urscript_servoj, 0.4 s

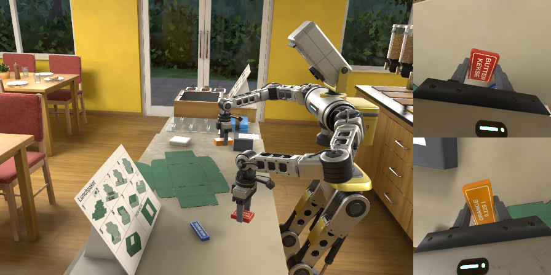R joints 69 67 -81 89 82 -80 6, 447 -400 81, 0 0 -100, -27 96 0, 48. L joints 72 65 -87 103 80 -79 10, 417 321 80, 0 0 -100, 49 87 0, 54. Torso joints 416. Base. Camera 577 1403 762, -2 -94 -34, -100 1 3
servoj([1.2062, 1.1666, -1.4144, 1.5498, 1.4335, -1.3884, 0.1097]) # right
rq_move(144) # right
servoj([1.2600, 1.1376, -1.5176, 1.8049, 1.3912, -1.3802, 0.1737]) # left
rq_move(130) # left
set_torso([0.416])
set_base([0.000, 0.000, 0.0000])

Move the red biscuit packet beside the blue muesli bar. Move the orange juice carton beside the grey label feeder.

servoj([1.2190, 1.1348, -1.4347, 1.2815, 1.4791, -1.3564, 0.2180]) # right
rq_move(158) # right
servoj([1.2343, 1.1603, -1.4827, 1.5730, 1.4277, -1.3495, 0.2934]) # left
rq_move(143) # left
set_base([0.000, 0.000, 0.0004])
